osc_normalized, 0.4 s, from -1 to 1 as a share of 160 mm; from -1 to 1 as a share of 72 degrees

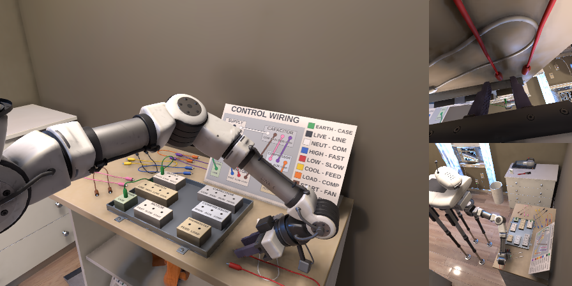R 666 -193 28, -8 76 -65, -99 -10 0, 36. Base. Camera 126 -439 560, 78 49 -39, 53 -85 1

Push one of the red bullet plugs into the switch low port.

[-0.003, 0.000, -0.067, 0.000, 0.000, 0.000, 1.00, 0.000, 0.000, 0.000]
